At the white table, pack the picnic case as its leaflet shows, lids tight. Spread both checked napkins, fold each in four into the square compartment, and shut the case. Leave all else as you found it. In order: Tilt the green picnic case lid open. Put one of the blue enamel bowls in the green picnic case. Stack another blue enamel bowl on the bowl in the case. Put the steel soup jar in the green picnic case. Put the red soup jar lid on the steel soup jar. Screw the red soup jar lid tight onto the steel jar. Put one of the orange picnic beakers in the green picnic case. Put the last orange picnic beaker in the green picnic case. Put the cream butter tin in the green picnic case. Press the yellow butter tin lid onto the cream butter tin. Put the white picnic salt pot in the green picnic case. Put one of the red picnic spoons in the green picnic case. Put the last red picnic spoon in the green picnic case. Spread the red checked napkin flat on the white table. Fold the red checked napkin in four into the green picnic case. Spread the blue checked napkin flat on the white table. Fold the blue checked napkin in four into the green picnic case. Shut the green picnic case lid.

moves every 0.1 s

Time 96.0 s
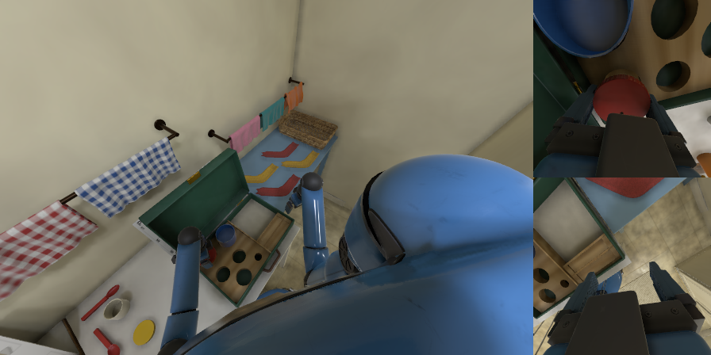C550 R533686359492599515587500549094e539658276 L431717312500600500542500409087e443657234 E471551

hold
L500500500
hold
hold
hold
hold
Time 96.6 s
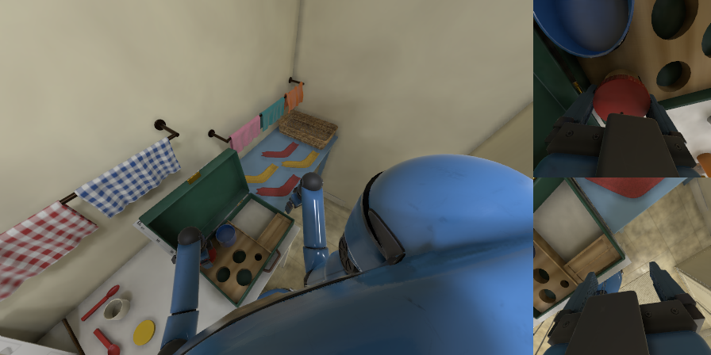C550 R534686359492599515587500549094e540658276 L431717312500600500542500409087e443657233 E471551

L500499500499500500510
hold
L500500500500500500500
hold
L501500499
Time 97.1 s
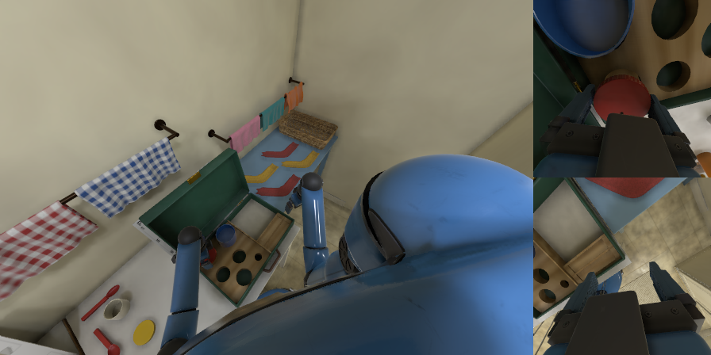C550 R533686359492599515587500549094e539658276 L431717312500600500542499409094e443657234 E471551

hold
hold
hold
L498495499501501500500
L498489498501498501500
L499483498500491501500
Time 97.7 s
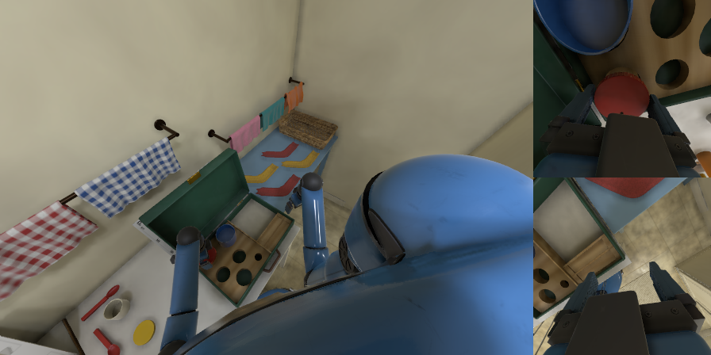C550 R534686359492599515587500549094e540658276 L431715312500600500542500409094e444657233 E471551

L500479500500486500500
L500483500500484500500
L500490500500483500500
L500494499500483500500
L501495499500482500500
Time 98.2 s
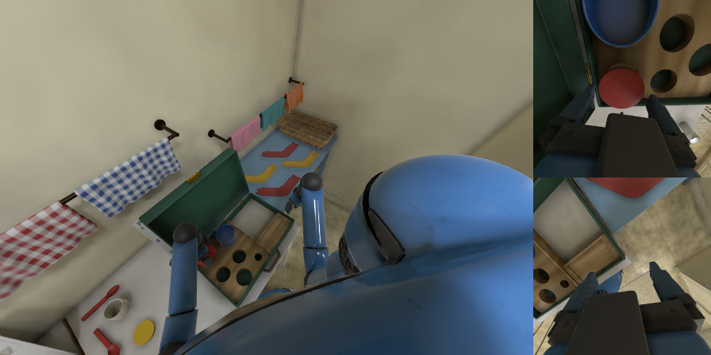C550 R533686359492599515587500549094e539658276 L431707312499600501568501427094e443657233 E471551

L501496498500482500500
L501496498500483500500
L501496498500483500500
L502496498500483500500
L502497497500483500500
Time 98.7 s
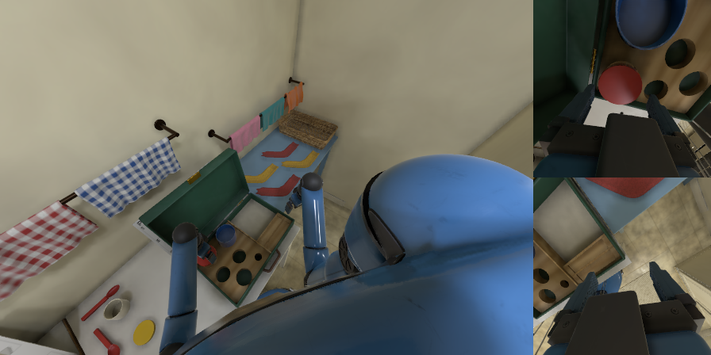C550 R533686359492599515587500549094e539658276 L431705311499600501587501451094e444657232 E471551

L502498497500483499500
L502498497500483499500
L502498497500483500500
L503499496500483500500
L503499496499484500500
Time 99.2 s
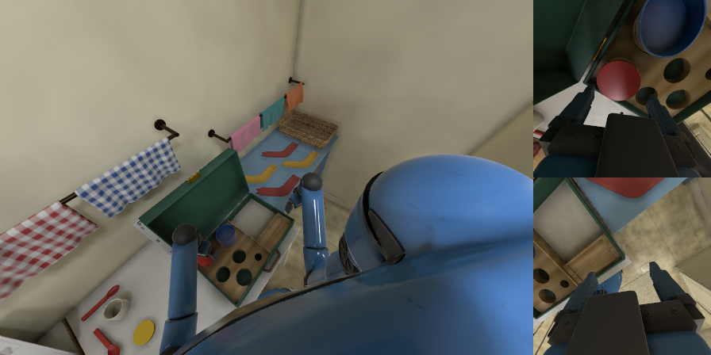C550 R534686359492599515587500549094e540658276 L432704309500600501599500486094e444657230 E471551

L502499497499485500500
L502499497500487500500
L502500497500491500500
L501500499500495500500
hold
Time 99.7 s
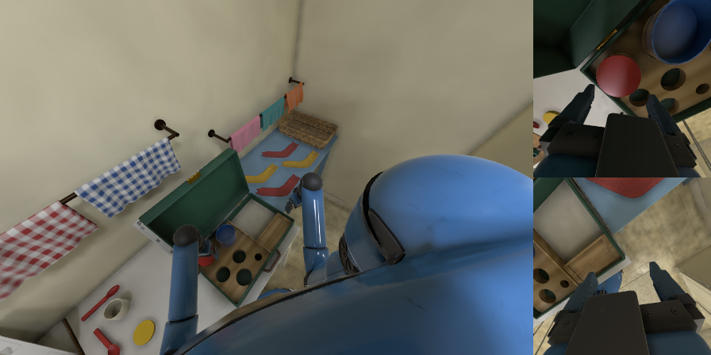C550 R534686359492599515587500549094e540658276 L433703308500600500600500507094e444657229 E471551

L500500500500499500500
hold
hold
B499500504
B494499515
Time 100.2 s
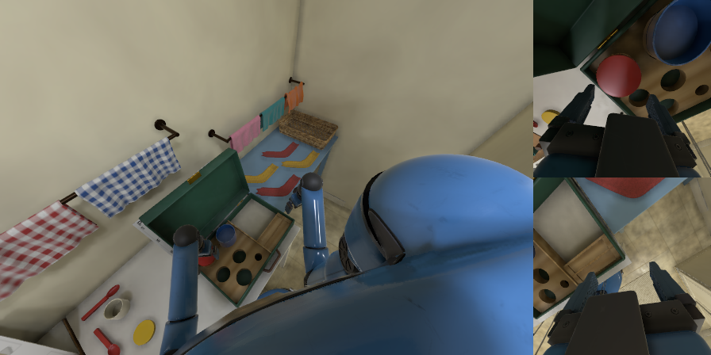C550 R533686359492599515587500549094e539658276 L433704307500600500600500508094e444657229 E471551

B488498530
B482498544
B477497555
B474496563
B473495567
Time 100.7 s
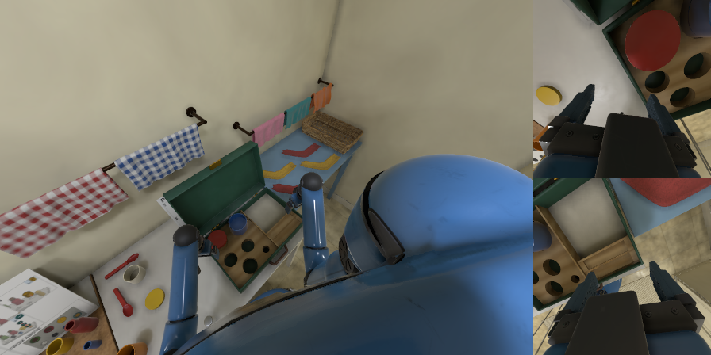C550 R534686359492599515587500549094e539658275 L434704307500600499600500508094e446657226 E471551

B473495567
B472495564
B474496556
B480497544
B487499531
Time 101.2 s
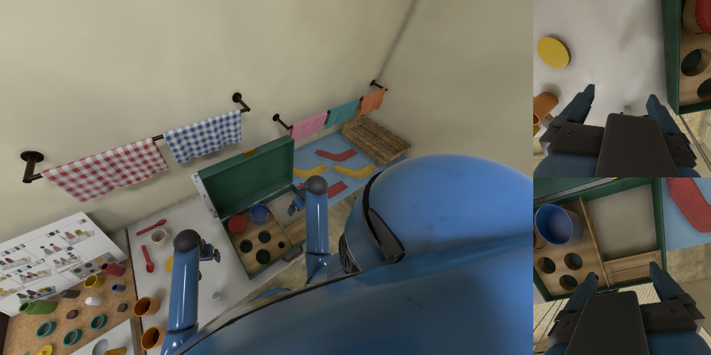C552 R539686349492599514587500549094e547658258 L439704297500600499600500508094e452657212 E471551

B494500515
hold
hold
hold
hold
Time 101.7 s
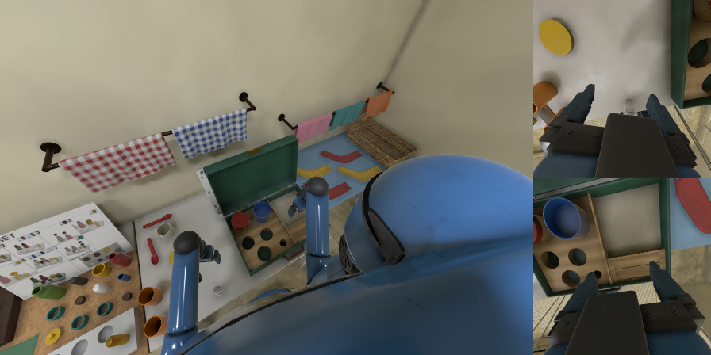C552 R539686349492599514587500549094e546658258 L439704297500600499600500508094e451657211 E471551

hold
hold
hold
hold
hold
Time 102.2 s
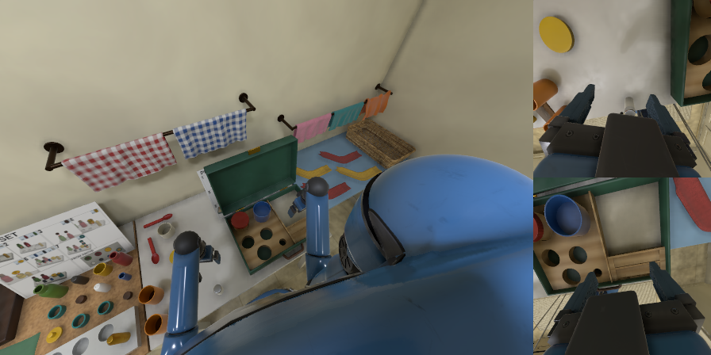C551 R538685350492599515587500549094e545658262 L438703299500600500600500508094e450658215 E471551

R499501501 L494500498500499500500 B500500500
L488499491500497500500
L479499484500495500500
L470500480500494500496
R502501498 L465501480500492500500
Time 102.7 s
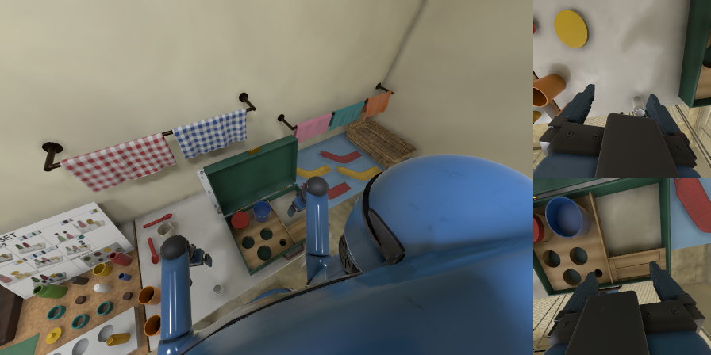C552 R538685350492599515587500549094e545658261 L431702295500600500599500513094e451658211 E471551

L463502481500491500493
L463502481500492501500
L463501480500492501493
L463501479500491501500
L462501479500491501500
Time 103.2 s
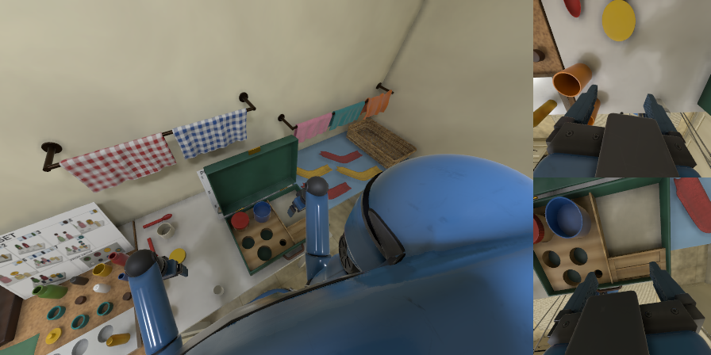C552 R538685350492599515587500549094e545658261 L408702283500600500595500531085e451658209 E471551

L462501479500491500500
L462502480500491500497
L466508482500492501500
L470514484499493501500
L477515488499495501500
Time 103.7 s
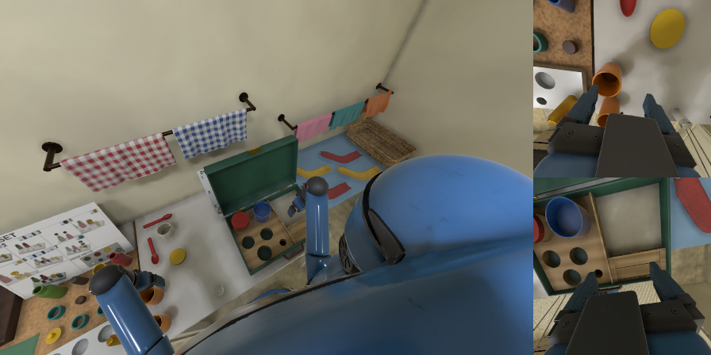C552 R538685350492599515587500549094e545658261 L390705274501600500590499544082e449658212 E471551

L484514490500496501500
L490510493
L494506495500499500500
L497504497
hold
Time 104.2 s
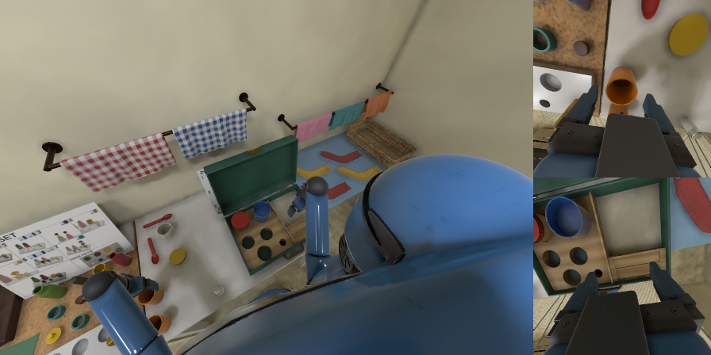C552 R538685350492599515587500549094e545658261 L383710270501600500587500549082e447658213 E471551

hold
hold
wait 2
L501501497
hold
hold
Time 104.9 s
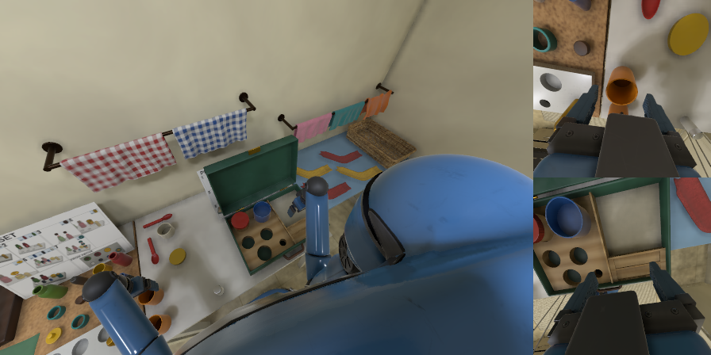C552 R538685350492599515587500549094e545658261 L383710270500600499587500549082e447658213 E471551

hold
L501505498
L501510498
L501514498
L501517497
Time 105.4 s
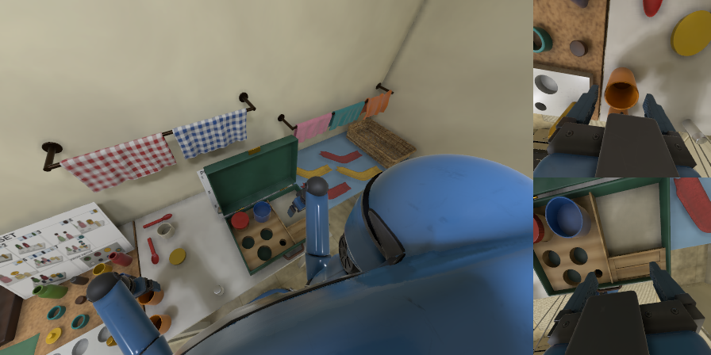C552 R538685350492599515587500549094e545658261 L383714270500600499587500549082e447658213 E471551

L501516497
L501514497501500501500
L501510498
L501507498
hold
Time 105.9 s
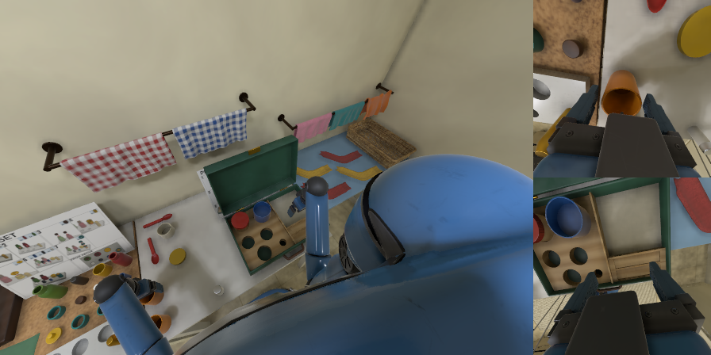C552 R538685350492599515587500549094e545658261 L383720270500600500587500549082e448658212 E471551

hold
hold
L501501498500500500495
hold
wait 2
L500501498500499500495
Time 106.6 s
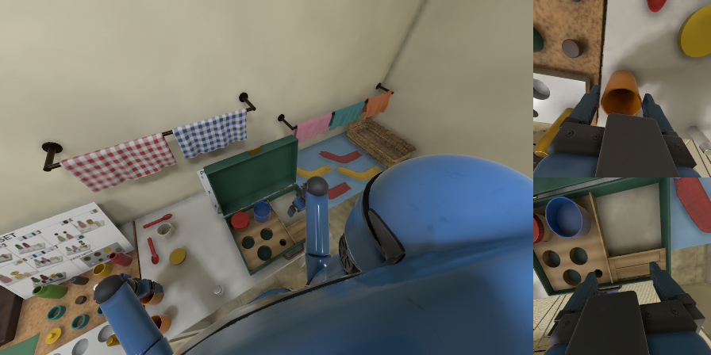C552 R538685350492599515587500549094e545658261 L383720270499600500587500549072e448658212 E471551

hold
L500501498500500500495
hold
L501501499501500500495
hold
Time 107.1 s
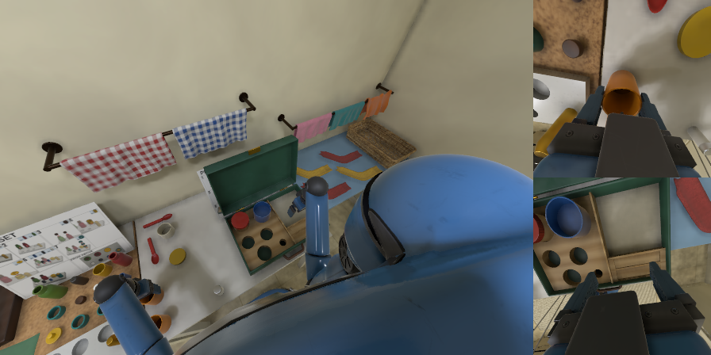C552 R538685350492599515587500549094e545658261 L383720270500600500587500550062e448658212 E471551

L501501498500500500495
hold
hold
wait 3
L500497498
L501492499
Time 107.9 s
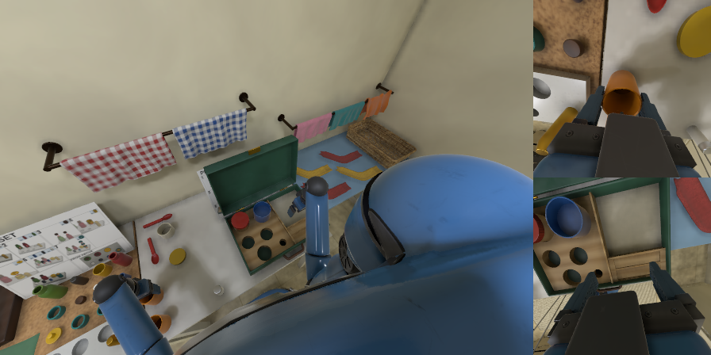C552 R538685350492599515587500549094e545658261 L383719270499600500587500550062e448658212 E471551

L503484500500500499500
L507477502
L516474507
L526476513
L534481517
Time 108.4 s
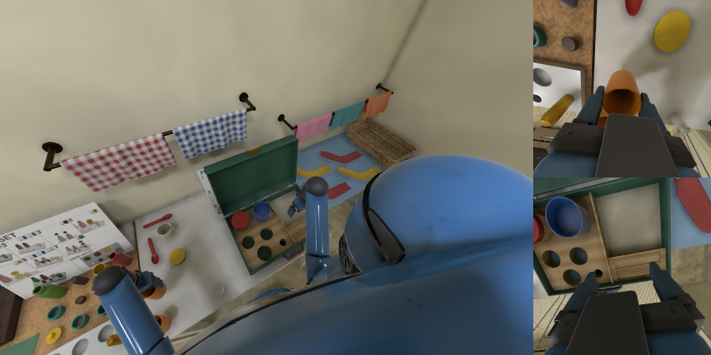C552 R538685350492599515587500549094e545658261 L390707274500600500587500550062e450658211 E471551

L539486520
L541491521
L541495521
L541497521
L542498522
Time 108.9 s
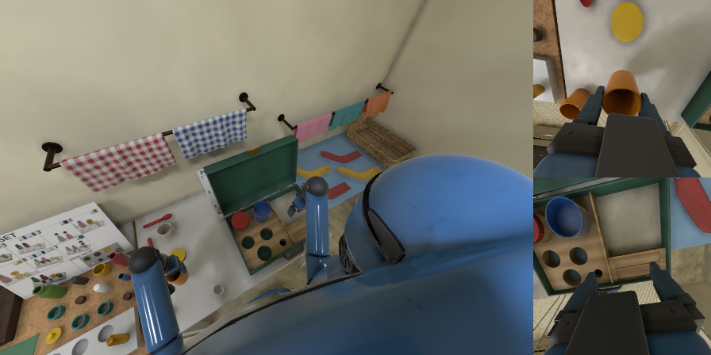C552 R538685350492599515587500549094e545658261 L414701287500600500587500550062e451658210 E471551

L542498522
L542499522
L542500522
L542499523
L543499522
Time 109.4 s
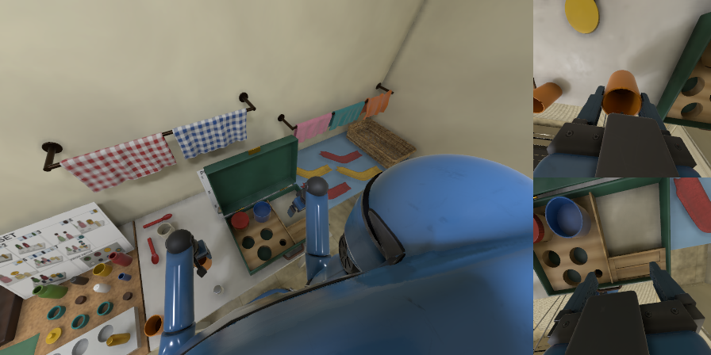C552 R538685350492599515587500549094e545658261 L436700300500600500587500550062e450658215 E471551

L543500522
L542500522
L542500522
L543500523
L543500523
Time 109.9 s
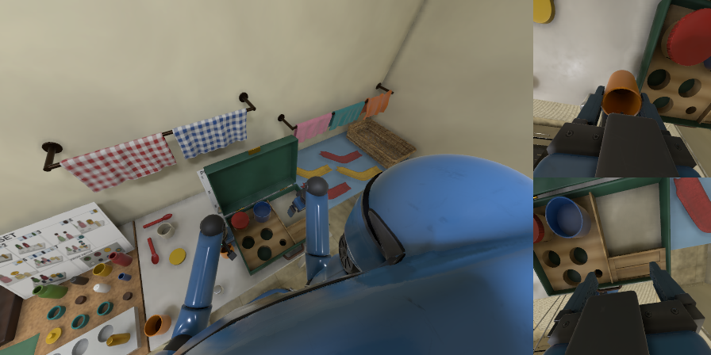C552 R538685350492599515587500549094e545658261 L459699312500600500587500550062e453656227 E471551

L542500522
L542501522
L542501522
L542501522
L542502522
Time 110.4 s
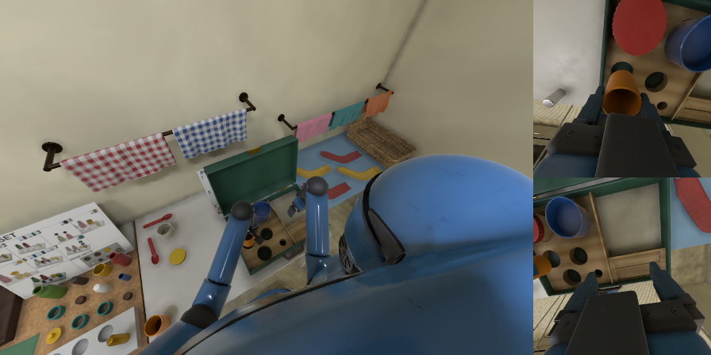C552 R538685350492599515587500549094e545658261 L482700325500600500587500550062e461651242 E471551

L541504521
L537506519
L533508516
L525512511
L516515506
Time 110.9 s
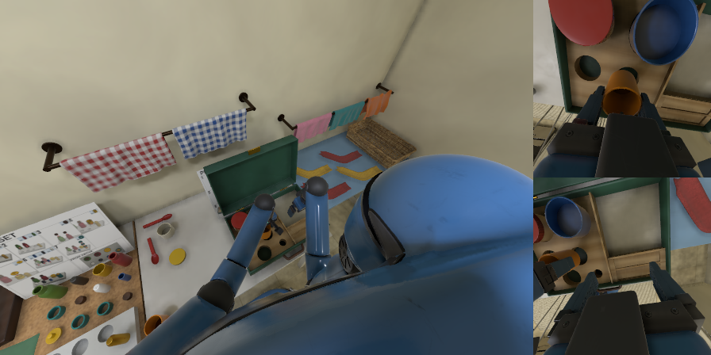C552 R538685350492599515587500549094e545658261 L499705335500600500587500550062e470643255 E471551

L508512503
L504507501500501500500
L502503499
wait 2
L501500498
hold
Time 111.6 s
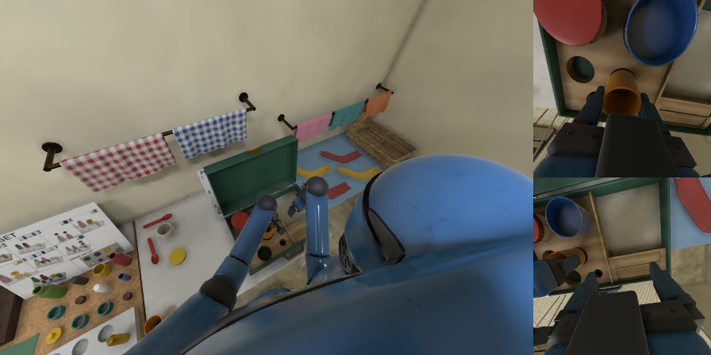C552 R538685350492599515587500549094e545658261 L501708336500600500587500549062e472642257 E471551

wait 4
L500500498
hold
hold
hold
L501501498
L501503498
L501505498
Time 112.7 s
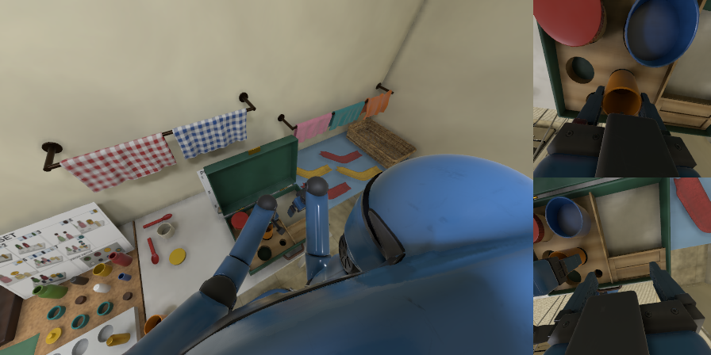C552 R538685350492599515587500549094e545658261 L501709336500600500587500549062e472642257 E471551

L501505498
L500505498
L500505498
L501505498
L501505497
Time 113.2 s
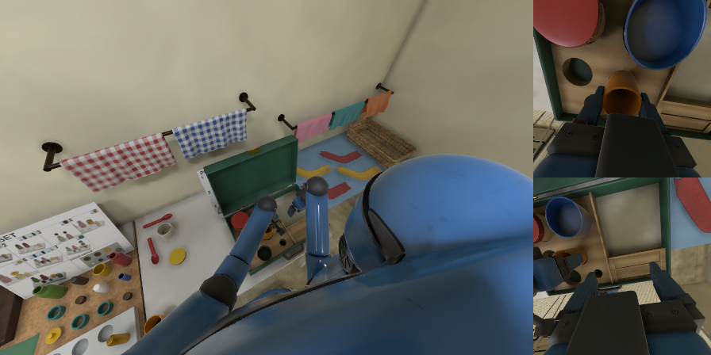C552 R538685350492599515587500549094e545658261 L501711336500600499587500549062e472641258 E471551

R500499498 L500499498
hold
R501501499
hold
hold
hold
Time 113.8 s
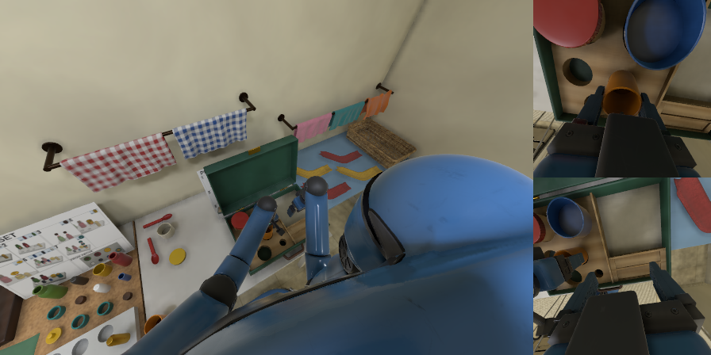C552 R537685350492599515587500549094e545658261 L501711336500600500587500549062e472641258 E471551

L501500497
L501499496501499501500
L501499496
L501502496
L501504497
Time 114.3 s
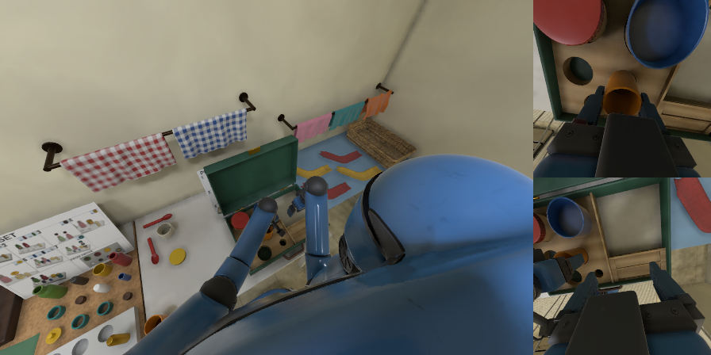C552 R538685350492599515587500549094e545658261 L501712336499600501587500550062e472642257 E471551

L501505497
L501505498
L501505498
L500504498
L500504497
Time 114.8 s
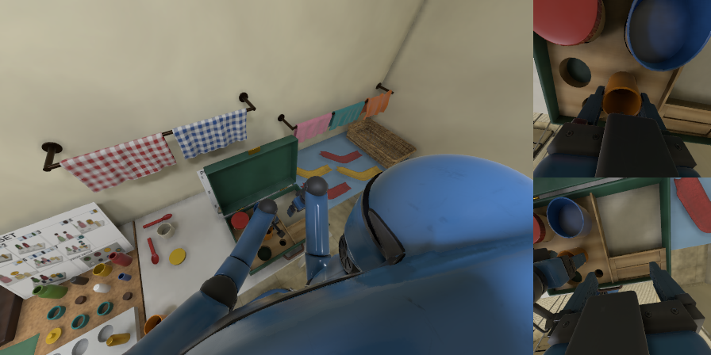C552 R538685350492599515587500549094e545658261 L501715336499600500587500550062e472641257 E471551

L501504497
L501504497
L500504498
L500505497
L500505497
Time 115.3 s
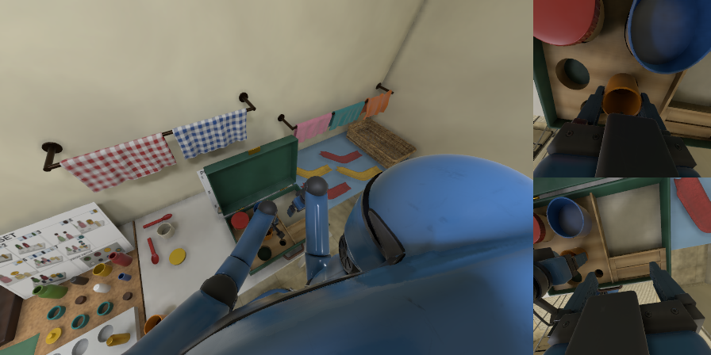C552 R538685350492599515587500549094e545658261 L501718335499600500587500550062e473641258 E471551

L501504497
L501503497
hold
R500500499 L500499497
hold
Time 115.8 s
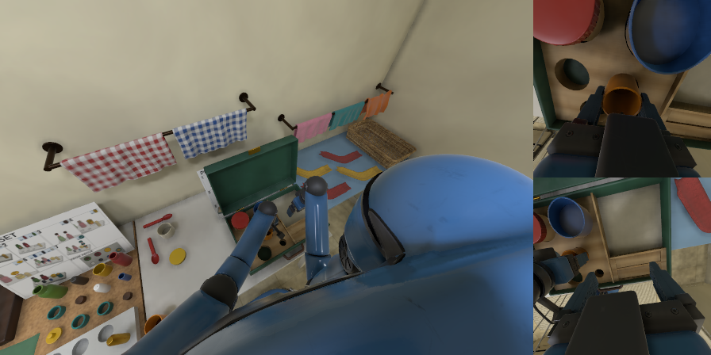C552 R537684350492599515587500549094e545658261 L501718336499600501587500550062e473641258 E471551

hold
hold
hold
hold
L501500498500500500516
L501500498
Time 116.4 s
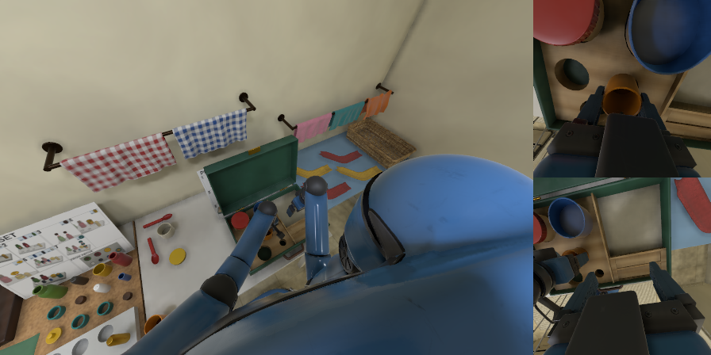C552 R537684350492599515587500549094e545658261 L501718336499600500587500550062e473641258 E471551

hold
hold
hold
R502501498
hold
hold
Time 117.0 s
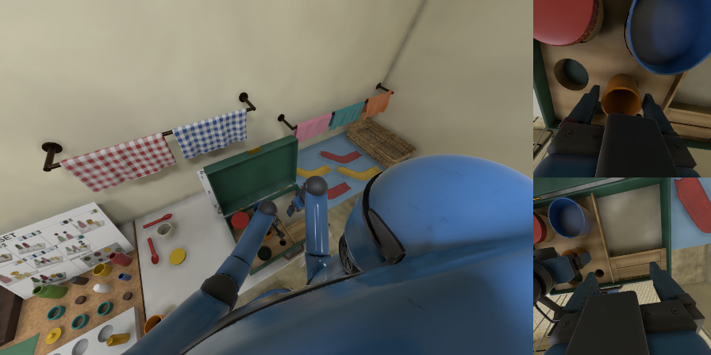C552 R537684349492599515587500549094e545658261 L501718336500600500587500550078e473641258 E471551

L500496497
L500492497
L501485497500501500500
L499479497
L490478492
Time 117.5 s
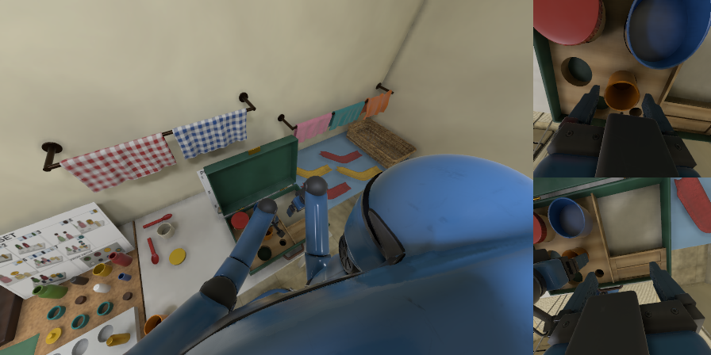C552 R537684349492599515587500549094e545658261 L501712335500600501587500549078e472642256 E471551

L479480486499500500500
L469488480
L463496475500500500503
L461500472
L462501471
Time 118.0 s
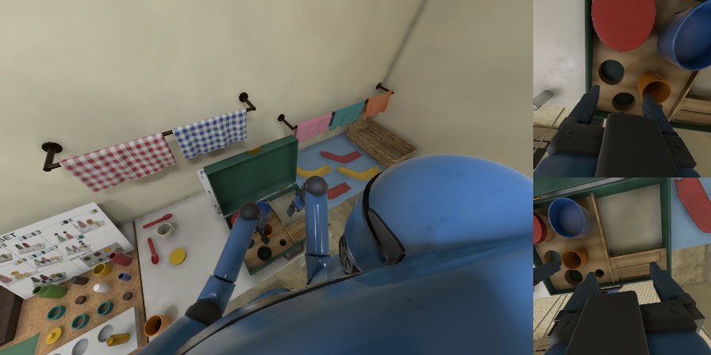C552 R537684349492599515587500549094e545658261 L484705325501600501587499549080e462651243 E471551

L463501471
L464501470
L464501469
L464502469
L465502469
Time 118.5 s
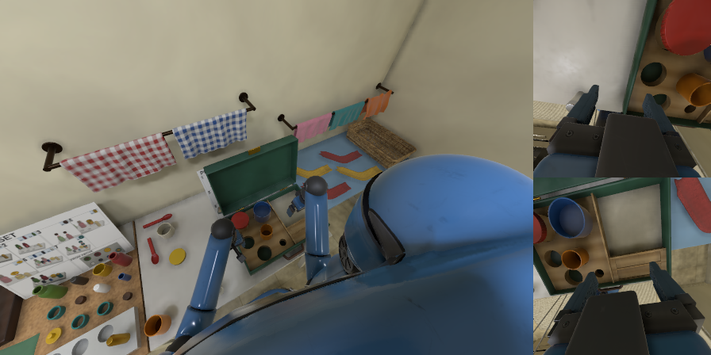C552 R537684349492599515587500549094e545658261 L463705309501600500587499549081e453657224 E471551

L465501469
L465501469
L466502469
L466502469
L466502468
